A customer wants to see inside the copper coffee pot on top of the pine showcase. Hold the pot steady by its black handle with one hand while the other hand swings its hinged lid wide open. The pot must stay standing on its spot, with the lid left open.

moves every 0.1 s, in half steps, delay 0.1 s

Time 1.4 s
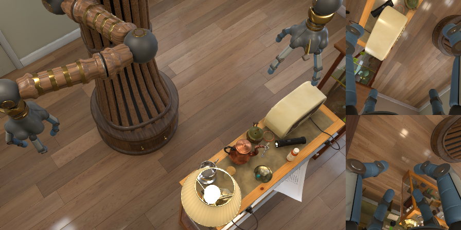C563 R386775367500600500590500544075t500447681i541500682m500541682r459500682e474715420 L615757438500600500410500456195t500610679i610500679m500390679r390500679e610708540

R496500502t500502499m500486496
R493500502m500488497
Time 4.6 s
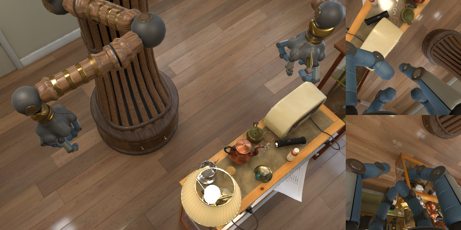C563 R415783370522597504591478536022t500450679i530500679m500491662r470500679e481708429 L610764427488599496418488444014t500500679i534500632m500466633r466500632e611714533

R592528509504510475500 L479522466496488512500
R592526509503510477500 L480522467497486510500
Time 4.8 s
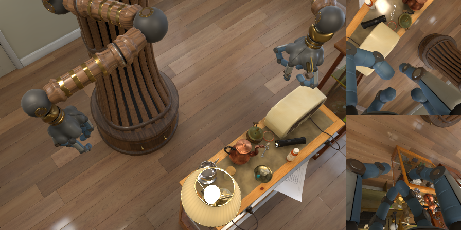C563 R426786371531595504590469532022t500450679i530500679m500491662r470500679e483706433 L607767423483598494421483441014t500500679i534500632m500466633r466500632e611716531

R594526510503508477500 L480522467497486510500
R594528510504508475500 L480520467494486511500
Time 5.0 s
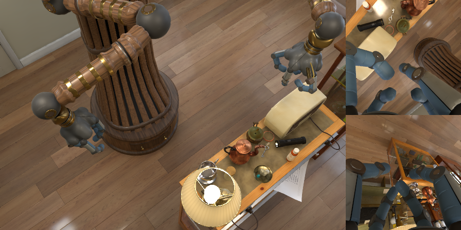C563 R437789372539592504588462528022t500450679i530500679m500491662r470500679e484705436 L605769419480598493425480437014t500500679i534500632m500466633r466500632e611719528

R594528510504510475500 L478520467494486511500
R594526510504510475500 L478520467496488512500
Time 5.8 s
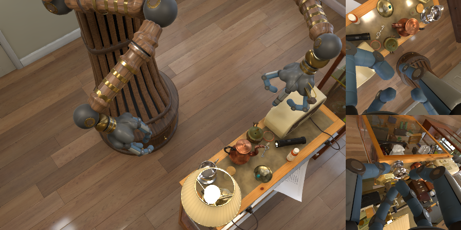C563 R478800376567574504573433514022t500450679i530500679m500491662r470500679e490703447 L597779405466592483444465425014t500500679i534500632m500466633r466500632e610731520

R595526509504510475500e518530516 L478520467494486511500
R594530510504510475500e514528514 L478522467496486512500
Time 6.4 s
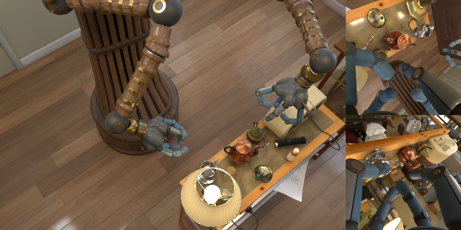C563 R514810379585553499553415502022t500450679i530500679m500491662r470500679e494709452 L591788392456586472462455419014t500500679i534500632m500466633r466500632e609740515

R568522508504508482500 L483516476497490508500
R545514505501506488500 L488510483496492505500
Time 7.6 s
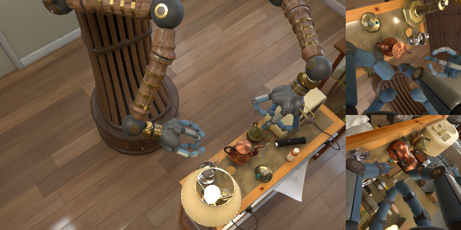C563 R529814380591542496542409498022t500450679i530500679m500491662r470500679e495712453 L588791387453582467471451418014t500500679i534500632m500466633r466500632e608745513

hold
hold
R506504499 L496504499
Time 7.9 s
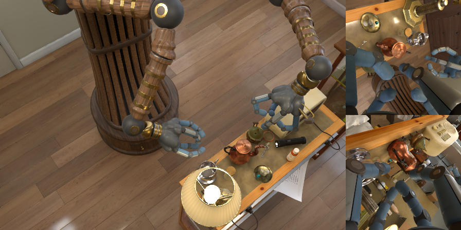C563 R529814380591542496542409498022t500450679i530500679m500491662r470500679e495712453 L587791387453582467471451418014t500500679i534500632m500466633r466500632e608745513

R516512500 L492510497
R534524499500498500500 L489522494
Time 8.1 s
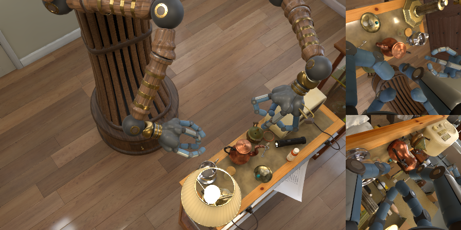C563 R529814380591542495542409498022t500450679i530500679m500491662r470500679e495713453 L587791387453582467471451418014t500500679i534500632m500466633r466500632e608745513

R550534498500496500500 L486532492
R555540498 L486536489
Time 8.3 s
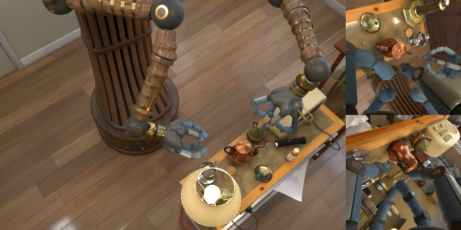C563 R533817379591542496542409498022t500450679i530500679m500491662r470500679e496715453 L587794386453582467471451418014t500500679i534500632m500466633r466500632e608747513

R554538496500498500500 L486536489
R551532500 L485534490500498500500
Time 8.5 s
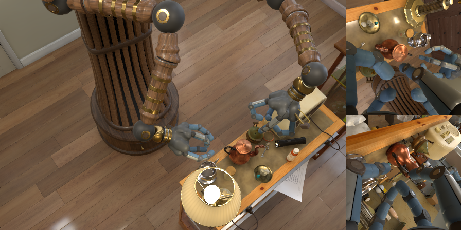C563 R540821379591542498542409499022t500450679i530500679m500491662r470500679e496718453 L585798384453582467471451418014t500500679i534500632m500466633r466500632e607749511

R548526500 L486530492
R542520502 L488524493
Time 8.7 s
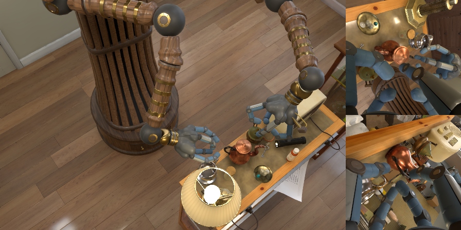C563 R546825379591542499542409499022t500450679i530500679m500491662r470500679e497722452 L584802383453582467472451418014t500500679i534500632m500466633r466500632e606751510

R532514502 L491518495
R520508500 L492512497500500500500
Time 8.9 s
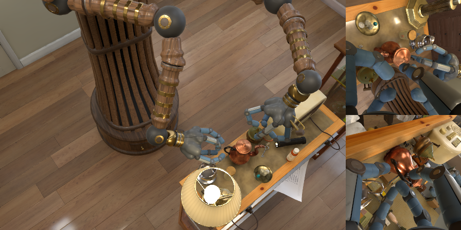C563 R551828379591542499542409499022t500450679i530500679m500491662r470500679e497724453 L583805382453582467472451417014t500500679i534500632m500466633r466500632e606752510

R510504500 L494506498
hold
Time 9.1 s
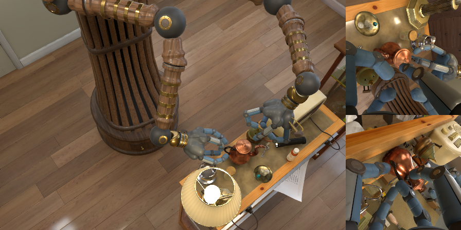C563 R554829379591542498542409499022t500450679i530500679m500491662r470500679e497725453 L583807382453582467472451417014t500500679i534500632m500466633r466500632e606753509

hold
Rm500501501
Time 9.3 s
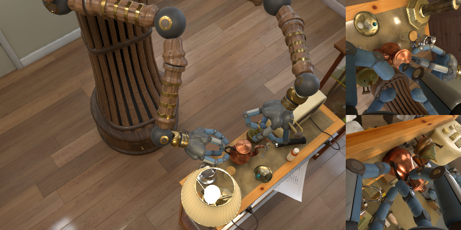C563 R555829379591542498542409499021t500450679i530500679m500491662r470500679e497725453 L582807381453582467472451417014t500500679i534500632m500466633r466500632e605753509

hold
Ri497500500r503500500
hold
Rm500502501
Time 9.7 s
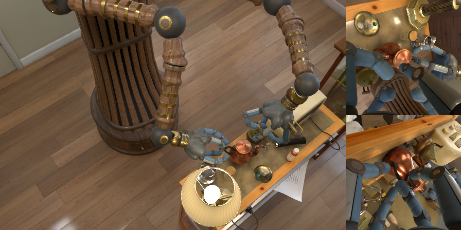C563 R554829379591542498542409499021t500450679i530500679m500491662r470500679e497725453 L582807381453582467472451417014t500500679i534500632m500466633r466500632e605753509

Ri497500500r503500500
Ri497500500m500503501r503500500
Ri497500500m500503502r503500500
Ri497500500m500502502r503500500
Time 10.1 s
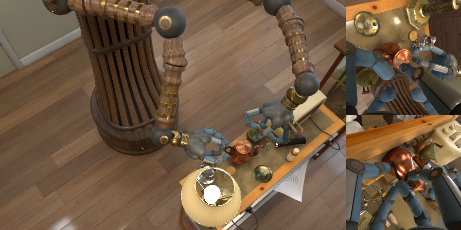C563 R554829379591542498542409499022t500450679i526500679m500492662r474500679e497725453 L582807381453582467472451417014t500500679i534500632m500466633r466500632e605753509

Ri497500500m500500501r503500500
Ri497500500m500499500r503500500
Ri497500500m500498500r503500500
Ri497500500m500497499r503500500
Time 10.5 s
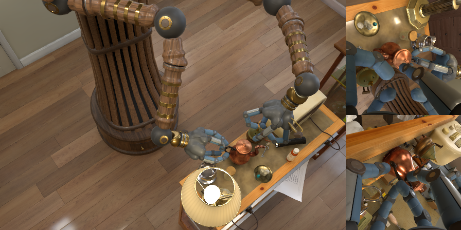C563 R554829379591542498542409499022t500450679i522500679m500492663r478500679e497725453 L582807381453582467472451417014t500500679i534500632m500466633r466500632e605753509

Ri497500500m500499500r503500500
Ri497500500m500501500r503500500
Ri497500500r503500500
Ri497500500r503500500 L494504501
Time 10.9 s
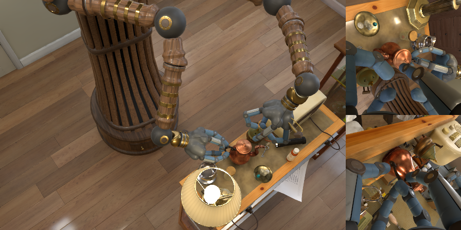C563 R555829379591542498542409499021t500450679i520500679m500490662r480500679e497725453 L583807381453582467472451417014t500500679i534500632m500466633r466500632e605753509

Ri497500500r503500500 L491510498
Ri497500500r503500500 L488518496
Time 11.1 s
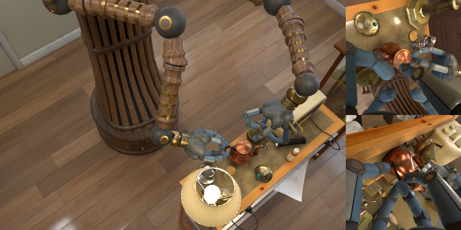C563 R555829379591542498542409499022t500450679i518500680m500491662r482500680e497725453 L582808381453582467472451417014t500500679i534500632m500466633r466500632e605754509

Ri497500500r503500500 L488524493
Ri497500500r503500500 L488524493
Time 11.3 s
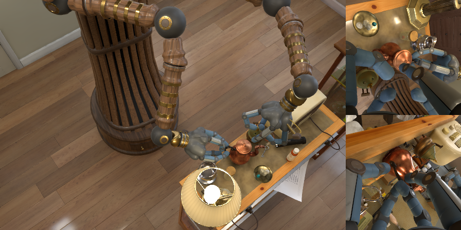C563 R555829379591542498542409499022t500450679i516500680m500491662r484500680e497725453 L581810381453582467472451417014t500500679i534500632m500466633r466500632e605755508

Ri497500500r503500500 L488518496
Ri497500500r503500500 L490512497
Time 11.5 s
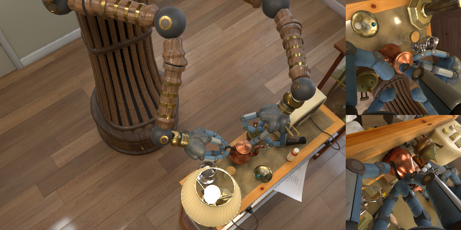C563 R555829379591542498542409499022t500450679i515500680m500491662r485500680e497725453 L580813380453582467472451417014t500500679i534500632m500466633r466500632e604756507

Rr503500500 L493506499
Ri497500500r503500499 L494502501
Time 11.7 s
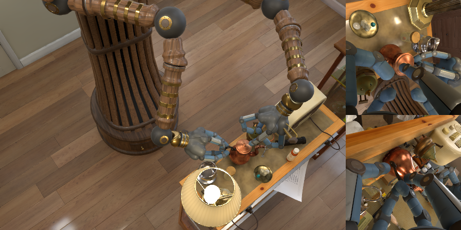C563 R555829379591542498542409499022t500450679i514500680m500491662r487500680e497725453 L580814379453582467472451417014t500500679i534500632m500466633r466500632e604757507

Ri497500499
Ri495500498r503500498
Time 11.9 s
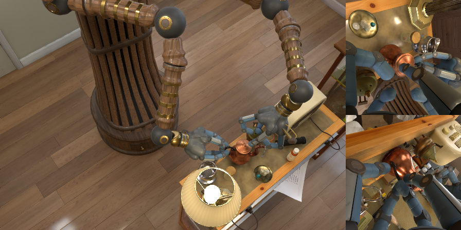C563 R554829379591542498542409499022t500450679i513500680m500491662r488500680e497725453 L579815379453582467472451417014t500500679i534500632m500466633r466500632e604757507

Ri494500497r505500498
Ri494500497r506500497 L496498502
Rm500501501 L492500501
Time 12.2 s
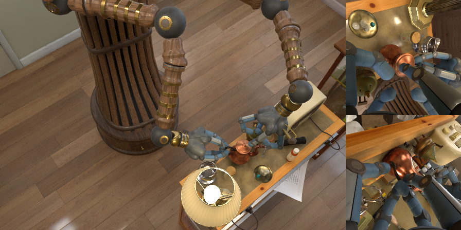C563 R554829379591542498542409499021t500450679i512500680m500491662r489500680e497725453 L579815379453582467472451417014t500500679i534500632m500466633r466500632e604757507

Rm500502502 L486502502
Rr506500497 L484502500
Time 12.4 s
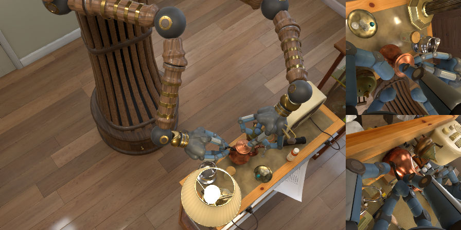C563 R554829379591542498542409499021t500450679i512500680m500491662r489500679e497725453 L579815379453582467472451417014t500500679i534500632m500466633r466500632e604758507

L486500502
L489494501500500497500
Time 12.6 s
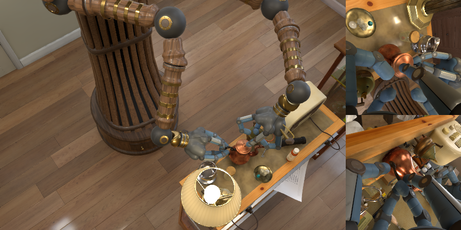C563 R554829379591542498542409499021t500450679i512500680m500491662r489500679e497725453 L577816379453582467472451417014t500500678i534500632m500466633r466500632e604758507

Ri498500498m500501501r501500499 L486490502501500493500
Rr502500499 L483484502500500490500
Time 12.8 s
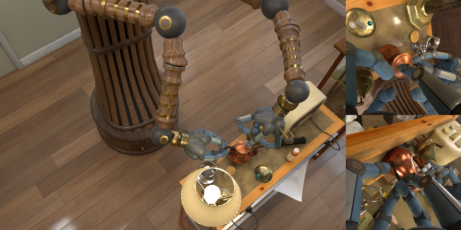C563 R554829379591542498542409499021t500450679i512500680m500491662r489500679e497725453 L577815379455583467472451417013t500499678i534500632m500466633r466500632e604757507

R499498502i497501498m500503502 L480482502500500487500
Ri494501497m500504503r504501498 L478482503500500484500t500502501
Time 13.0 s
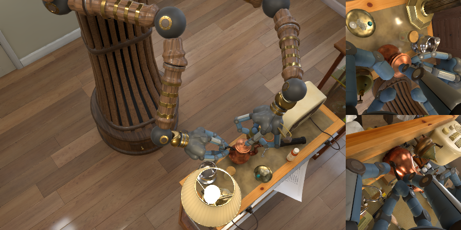C563 R554829379591542498542409499021t500450679i512500680m500490661r489500679e497725453 L575814379458584467470452417013t500499678i534500632m500466633r466500632e605755507

Ri495501498m500504504r505501497 L473480502500500484500
Rm500504504r506501497 L470482502500500484500t500502501
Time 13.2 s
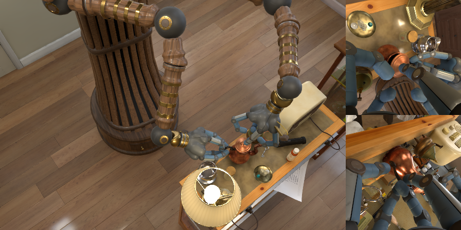C563 R554829379591542498542409499021t500450679i512500679m500491661r489500679e497725453 L574812379463587466467454417014t500500678i534500632m500466633r466500632e605752508

L469484501501500483500t500501501
L469488501501500483500
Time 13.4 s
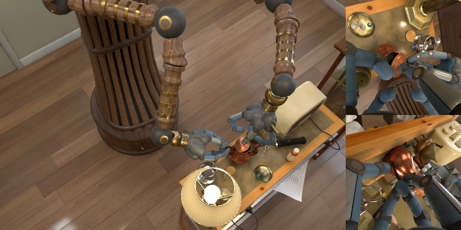C563 R554829379591542498542409499021t500450679i512500680m500491662r489500679e497725453 L571810379469589466464456417015t500501679i534500632m500466633r466500632e606749507

L467490500501500483500
L466494501501500483500
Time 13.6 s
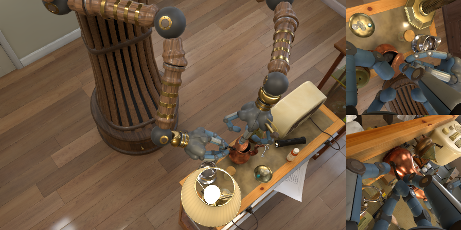C563 R554829379591542498542409499021t500450679i512500680m500491662r489500679e497725453 L568809379475591467462459417015t500500679i534500632m500466633r466500632e605745506

L466498501499500482500
L468500502499500482500
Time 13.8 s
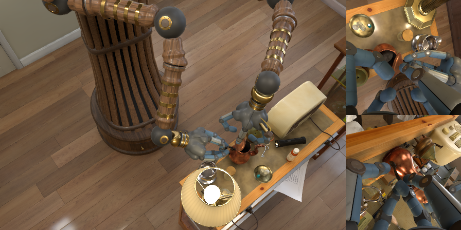C563 R555829379591542498542409499021t500450679i512500680m500491662r489500679e497725453 L565809379481592467459461417015t500501679i534500632m500466633r466500632e605741504

L469502504500502484500
L473504502501502486500
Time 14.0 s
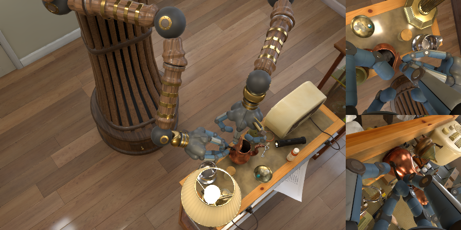C563 R555829379591542498542409499021t500450679i512500680m500491662r489500679e497725453 L562809379487593466456464417015t500501679i534500632m500466633r466500632e604738503

L477504500500500487500t500499500
L479506501500500490500
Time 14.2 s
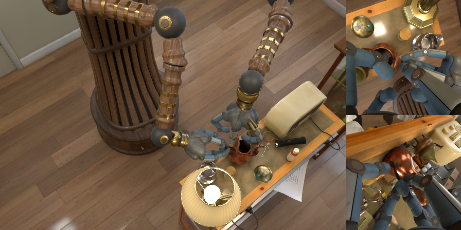C563 R555829379591542498542409499021t500450679i512500680m500491662r489501679e497725453 L560809379492594466454466418015t500501679i534500632m500466633r466500632e604736500

L483506502500500490500t500501500
L490502503t500501500
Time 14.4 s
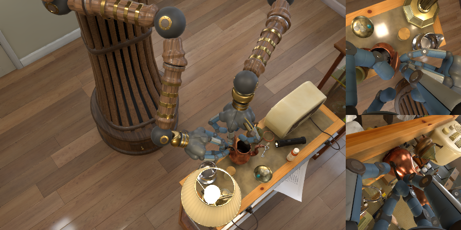C563 R555829379591542498542409499021t500450679i512500680m500491662r489501679e497725453 L558810379494594466453468418015t500501680i534500632m500466633r466500632e603735499

L494498501t500499499
L494492501
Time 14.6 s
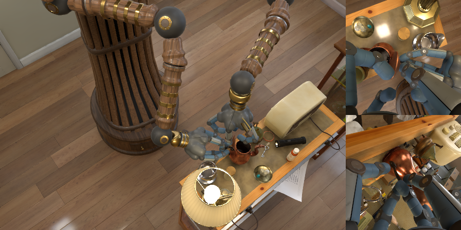C563 R555829379591542498542409499021t500450679i512500680m500491662r489501679e497725453 L557811379497594466453469418016t500502680i534500632m500466633r466500632e602734498

L493490502
L493492502
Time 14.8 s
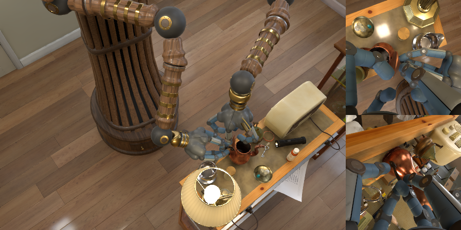C563 R555829379591542498542409499021t500450679i512500680m500491662r489501679e497725453 L557810379497594466453469418014t500500679i534500632m500466633r466500632e602733498

hold
hold
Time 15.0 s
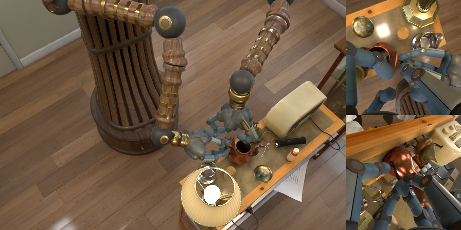C563 R555829379591542498542409499021t500450679i512500680m500491662r489501679e497725453 L557809379497594466453469418014t500500679i534500632m500466633r466500632e602733498

hold
Ri503500500m500501500r497500500
Rm500501501
hold
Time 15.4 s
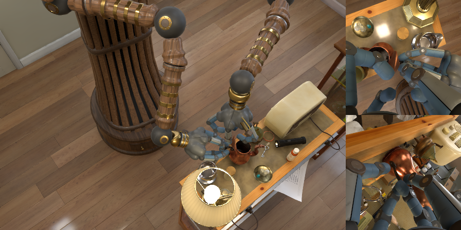C563 R555829379591542498542409499021t500450679i513500680m500491662r488500679e497725453 L557810379497594466453469418014t500500679i534500632m500466633r466500632e602733498

Ri503500500m499502503r497500500
Ri503500500m499503503r497500500
hold
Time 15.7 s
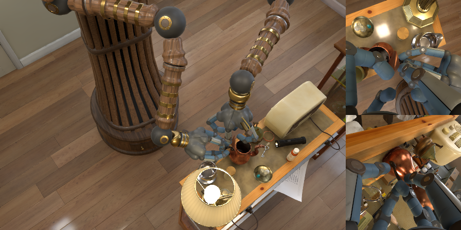C563 R555829379591542498542409499021t500450679i515500680m500491662r487501679e497725453 L557809379497594466453469418014t500500679i534500632m500466633r466500632e602733498

Ri503500500r497500500
Ri503500500m501502500r497500500
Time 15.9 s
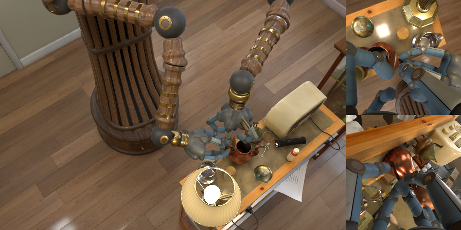C563 R555829379591542498542409499022t500450679i517500680m499492663r484500679e497725453 L557809379497594466453469418014t500500679i534500632m500466633r466500632e602733498

Ri503500500m502501499r497500500
Ri503500500m502500499r497500500
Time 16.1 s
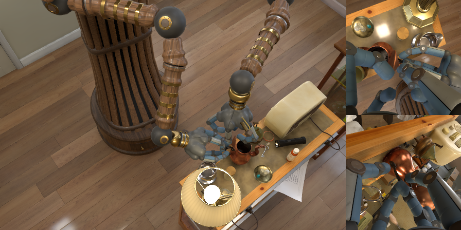C563 R555829379591542498542409499023t500450679i518500680m499493664r483500679e497725453 L557810379497594466453469418014t500500679i534500632m500466633r466500632e602733498

Ri503500500m501499499r497500500
Ri503500500m499499500r497500500
R494498501i508500500m499499500r492500500 L496496502
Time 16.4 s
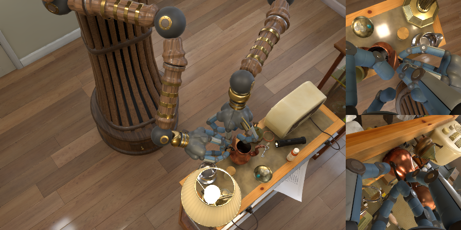C563 R555829379591542498542409499023t500450679i521500680m501493662r480500679e497725453 L557810379497594466453469418014t500500679i534500632m500466633r466500632e602733498

R489494501i508500500m499499500r492500500 L498488503
R480490502i508500500r492500500 L498478506
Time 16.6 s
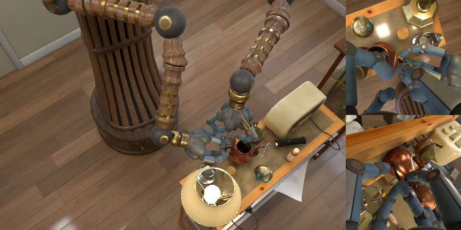C563 R554829379591542498542409499023t500450679i523500679m500492663r478500679e497725453 L556809379497594466453469418014t500500679i534500632m500466633r466500632e602733498

R465482503i508500499r492500500 L498462509
R448474502i506500500r492500500 L499446512
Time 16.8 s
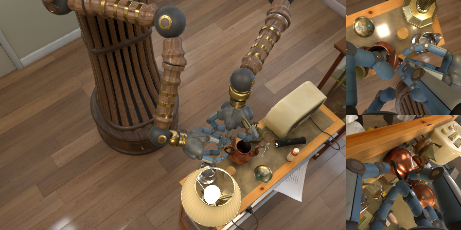C563 R553829379591542498542409499022t500450679i528500679m500492663r473500679e497724453 L557807380497594466453469418014t500500679i534500632m500466633r466500632e602732498

R436468501i505500500e495488491 L498432516
R430468501 L496424518
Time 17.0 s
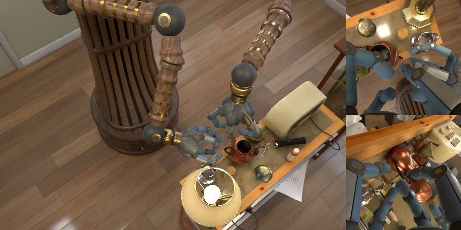C563 R546825379591542498542409499022t500450679i533500679m500492662r467501679e497722453 L557800381497594466453469418014t500500679i534500632m500466633r466500632e603729499

R433470501 L498428516
R443472501 L497438513
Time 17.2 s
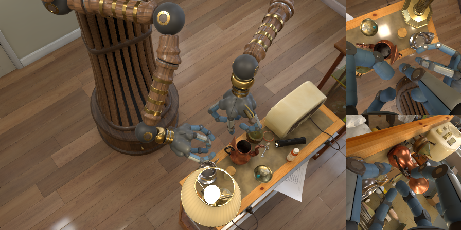C563 R538822379590542498542409499022t500450679i535500679m500492662r465500679e496720453 L557792383497594466453469418014t500500679i534500632m500466633r466500632e603724501

R459482501 L498458509
R474488500 L498474506
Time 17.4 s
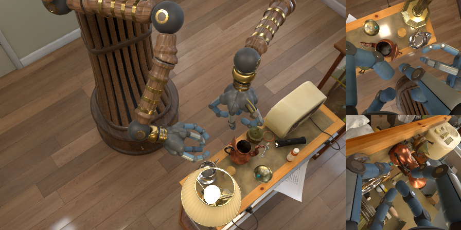C563 R533819379591542498542409499022t500450679i535500679m500492662r465500679e496717452 L557786384497594466453469418014t500500679i534500632m500466633r466500632e603720503

R487494500 L498488503
R496496502
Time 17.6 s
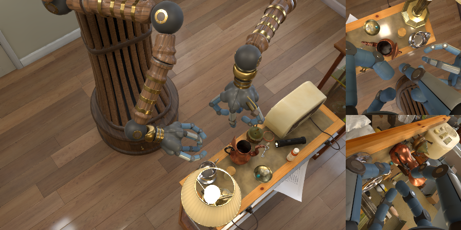C563 R531818379591542498542409499022t500450679i535500679m500492662r465500679e495717451 L557784385497594466453469418014t500500679i534500632m500466633r466500632e603719503

hold
hold
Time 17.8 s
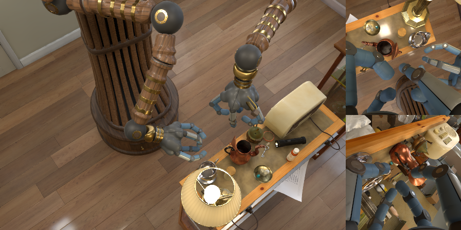C563 R531818379591542498542409499022t500450679i535500679m500492662r465500679e495716451 L557784385497594466453469418014t500500679i534500632m500466633r466500632e603719503

hold
hold
